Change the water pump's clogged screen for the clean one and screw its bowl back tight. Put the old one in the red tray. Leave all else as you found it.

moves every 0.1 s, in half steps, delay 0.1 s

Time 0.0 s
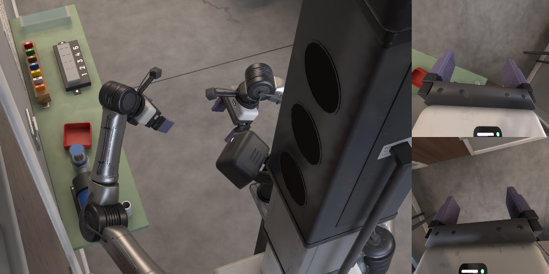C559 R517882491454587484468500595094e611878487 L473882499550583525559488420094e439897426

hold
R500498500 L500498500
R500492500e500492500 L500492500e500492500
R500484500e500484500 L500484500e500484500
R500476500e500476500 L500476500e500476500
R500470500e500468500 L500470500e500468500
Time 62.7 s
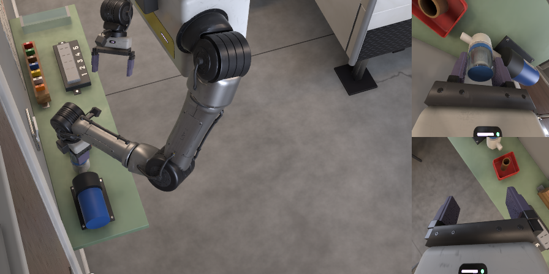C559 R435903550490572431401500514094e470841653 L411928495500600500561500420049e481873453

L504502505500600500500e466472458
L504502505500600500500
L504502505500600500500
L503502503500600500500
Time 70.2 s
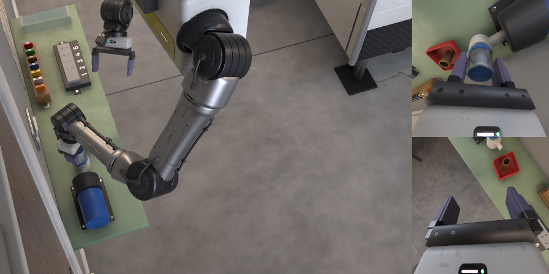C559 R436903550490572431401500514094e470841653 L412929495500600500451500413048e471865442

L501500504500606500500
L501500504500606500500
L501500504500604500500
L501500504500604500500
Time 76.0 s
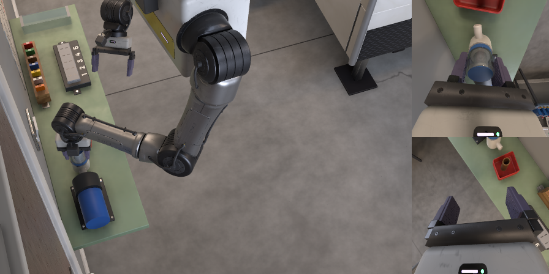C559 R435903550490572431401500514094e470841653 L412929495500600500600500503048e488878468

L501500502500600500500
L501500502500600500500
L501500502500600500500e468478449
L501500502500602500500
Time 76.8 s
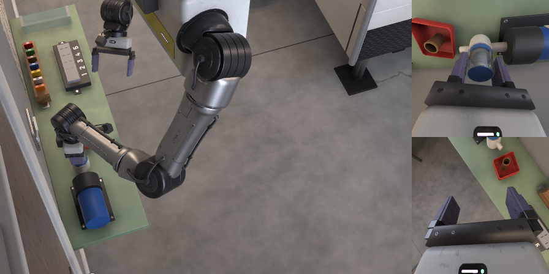C559 R435903550490572431401500514094e470841653 L412929495500600500498500400048e476869446

L501500504500600500500e462468469
L501500504500600500500
L501500504500602500500
L501500504500600500500
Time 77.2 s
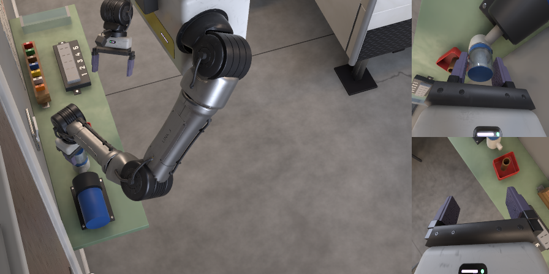C559 R435903550490572431401500514094e470841653 L412929495500600500429500429048e468863440

L501500504500600500500
L501500504500602500500
L501500504500600500500
L501500504500594500500e464466491
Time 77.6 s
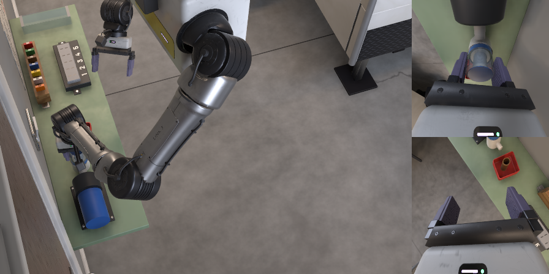C559 R435903550490572431401500514094e470841653 L412929495500600500400500498048e461856436

L501500504500558500500
L501500504500520500510
L501500504500504500500
hold
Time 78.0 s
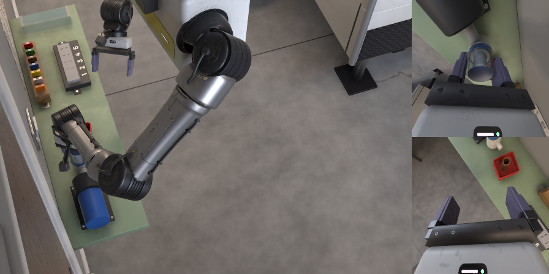C559 R435903551490572431401500514094e470841653 L412930495500600500405500532048e456852435

hold
hold
L499498498
hold
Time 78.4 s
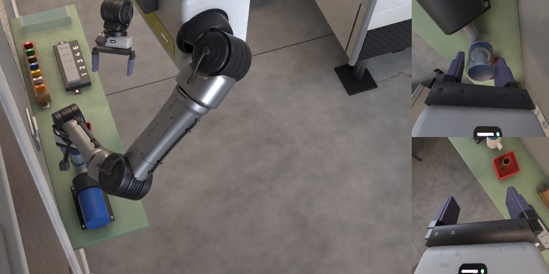C559 R436903551490572431401500514094e470841653 L412930496500600500406500533058e456852435

hold
hold
L500500500500500500483
L500500500
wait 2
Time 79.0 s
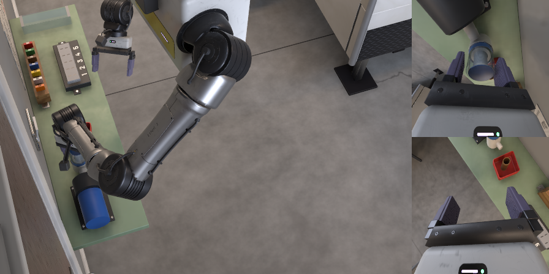C559 R436903551490572431401500514094e470841653 L412929496500600500406500533057e456852435

hold
hold
L500500500500510500500
L500500500500526500500
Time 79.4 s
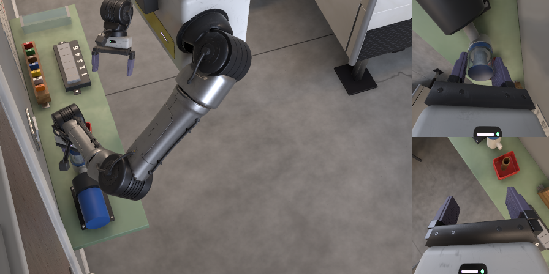C559 R436903551490572431401500514094e470841653 L412929496500600500406500534048e456852435

L500500500500528500490
L500500500500516500500
L500500500500506500510
hold
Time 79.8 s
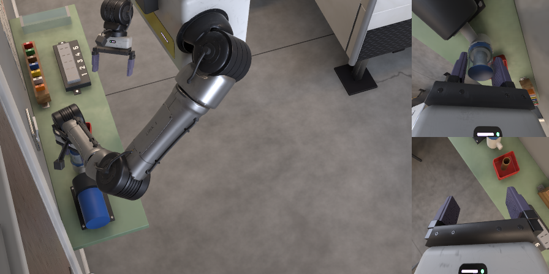C559 R436903551490572431401500514094e470841653 L412929496500600500412500547048e455850434

hold
hold
hold
L500500500500500500500
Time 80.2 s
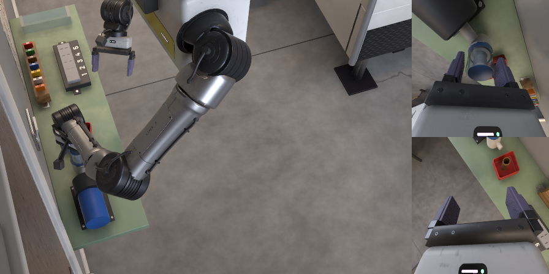C559 R436903551490572431401500514094e470841653 L412929496500600500412500547058e455850434

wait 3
L500500500500494500500
L500500500500462500500
L500500500500428500500
L501500502500414500500
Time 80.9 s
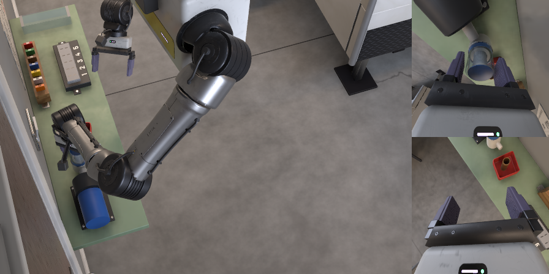C559 R436903551490572431401500514094e470841653 L412929496500600500407500536058e456851435

L500500500500416500500
L500502500500448500500
L502502499500482500500
L499500498
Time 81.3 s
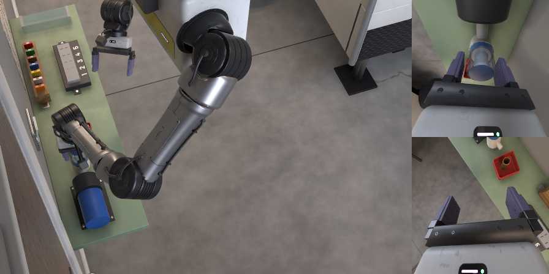C559 R436903551490572431401500514094e470841653 L412930496500600500402500481058e462857436

L499498498500500500483
hold
L500500500
hold
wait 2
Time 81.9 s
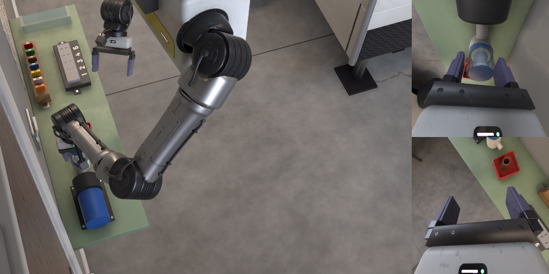C559 R436903551490572431401500514094e470841653 L412929496500600500402500481058e462857436

hold
hold
hold
hold
L503500500500504500500
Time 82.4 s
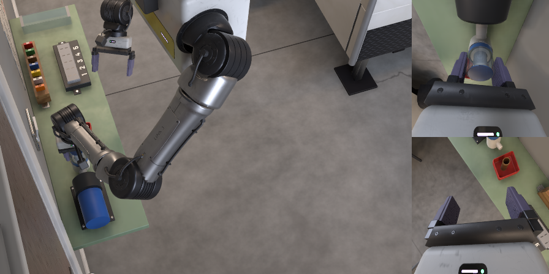C559 R436903551490572431401500514094e470841653 L411929496500600500402500481049e462857436

L503500500500518500500
L501500502500530500490
L501500502500524500500
L501500502500512500510
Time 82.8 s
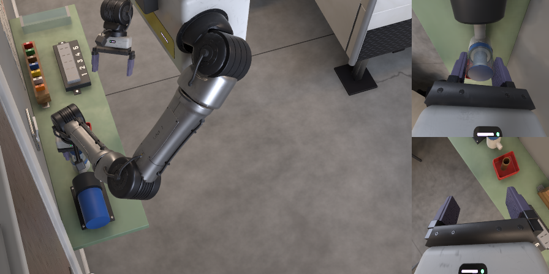C559 R436903551490572431401500514094e470841653 L412929496500600500400500492049e461856436

L501500502500504500509
hold
hold
hold
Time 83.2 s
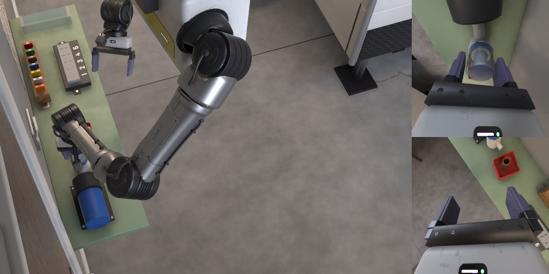C559 R436903551490572431401500514094e470841653 L412929496500600500400500496055e460856436

hold
L500500500500500500483
hold
L502500499
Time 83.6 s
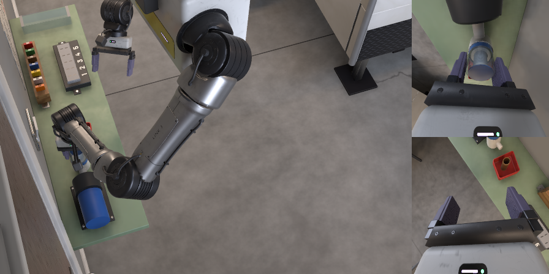C559 R436903551490572431401500514094e470841653 L412929496500600500400500496049e460856436

hold
L502500499500510500500
L502500499500526500500
L502500499500530500490
hold
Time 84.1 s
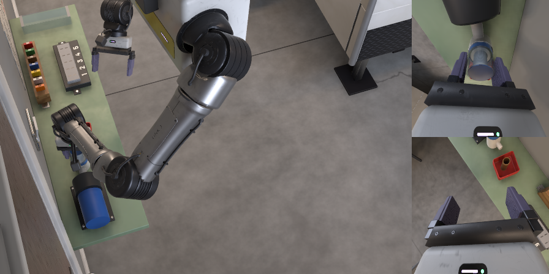C559 R436903551490572431401500514094e470841653 L412929496500600500400500501049e460855436

L501500502500508500510
L501500502500504500509
hold
hold
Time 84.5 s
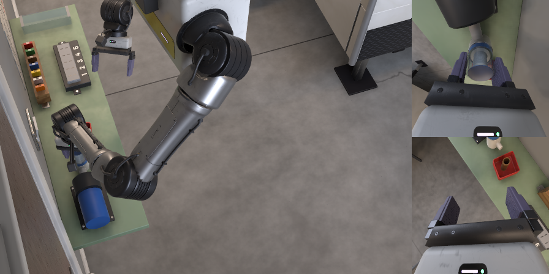C559 R436903551490572431401500514094e470841653 L412929496500600500401500511049e459854435

hold
hold
hold
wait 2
L500500500500500500483
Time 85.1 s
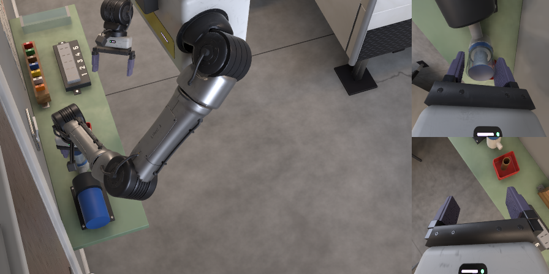C559 R436903551490572431401500514094e470841653 L412929496500600500401500512058e459854435

hold
hold
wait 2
L502500499
hold
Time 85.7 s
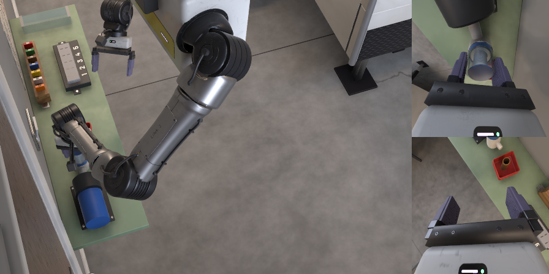C559 R436903551490572431401500514094e470841653 L412929496500600500401500512049e459854435

hold
L502500499500510500490e490490498
L502500499500526500500
L500500500498530501500
L501500502498520501500
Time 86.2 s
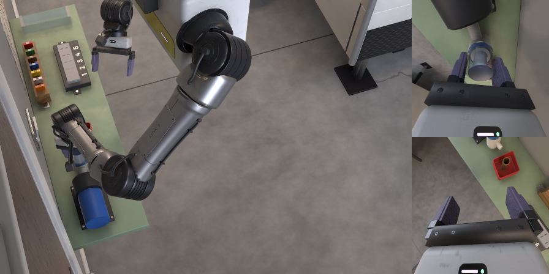C559 R435903551490572431401500514094e470841653 L412929496500600501402500519049e458853435

L501500502500508500510
hold
hold
hold
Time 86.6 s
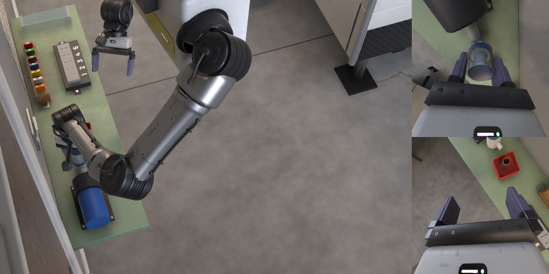C559 R436903551490572431401500514094e470841653 L412929496500600500403500525048e457852435

hold
hold
L499500498
hold
hold
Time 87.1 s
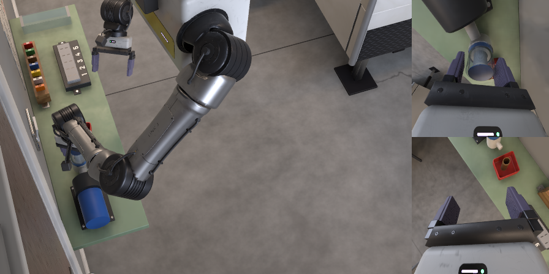C559 R436903551490572431401500514094e470841653 L412930496500600500404500527058e457852435

L500470500500500500511
L500440503500500503500
L498426510505500512500
L499430521509500521535
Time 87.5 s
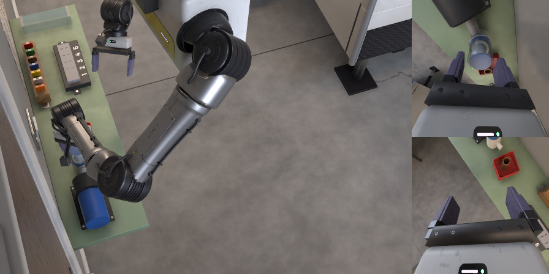C559 R436903551490572431401500514094e470841653 L412921496498600501404498527058e456850432

L501446530513500528500
L498462535514500533500
L499470537514500535500
L499472537515500537500
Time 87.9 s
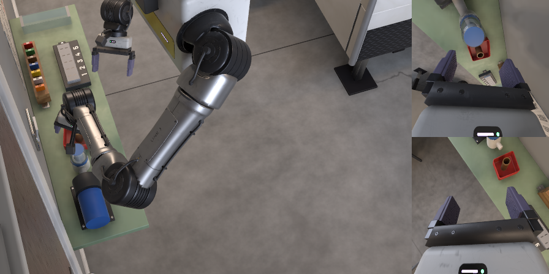C559 R436903551490572431401500514094e470841653 L411910503476597510407474526091e459849427

L499472537516500536500
L499470537515500534500
L501470536514500535500
L501472536514500535500
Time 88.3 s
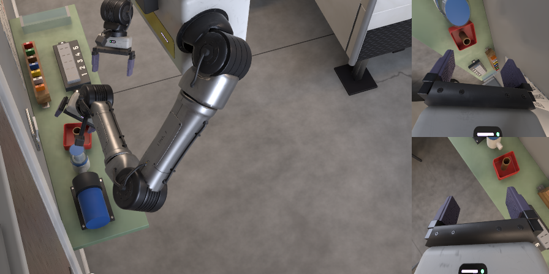C559 R436903551490572431401500514094e470841653 L411904510454587519416451522093e465853427

L501474530513500531500
L500478526512500524500
L500488513506500513500
hold
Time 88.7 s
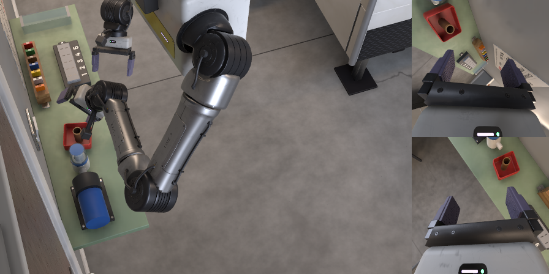C559 R436903551490572431401500514094e470841653 L411898517435571527430430516093e471858429

L500500500
hold
hold
hold
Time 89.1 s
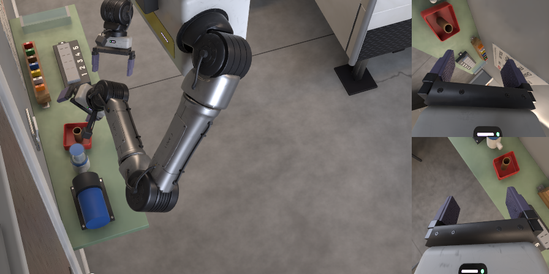C559 R436903551490572431401500514094e470841653 L412898517435571527431430516093e472859429

hold
hold
hold
hold
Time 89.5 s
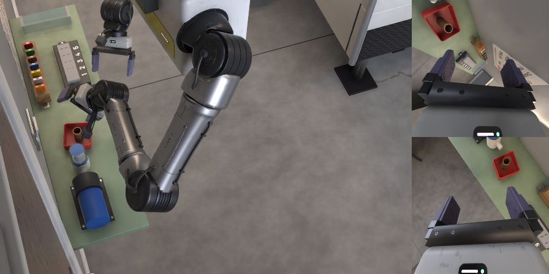C559 R436903551490572431401500514094e470841653 L412898517435571527431430516093e472859429

done
